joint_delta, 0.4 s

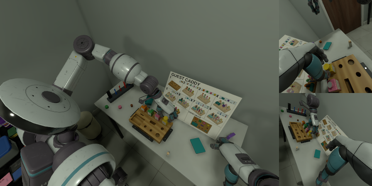R joints 25 69 60 116 103 -106 -14, 454 -566 1064, 0 1 -100, 83 56 0, 119, tips 21 -14 152, 30 130 154, 6 130 155. L joints 153 12 -113 107 110 -31 4, 589 -245 911, -1 0 -100, -13 99 0, 36, tips 21 -30 153, 33 -86 155, 9 -87 154. Torso joints 278. Camera 221 -454 1634, 45 50 -74, 63 -76 -13

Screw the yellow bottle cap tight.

R500501498501500502501500t500500500i500500500 L618441403555274567977501t500500500m500500500
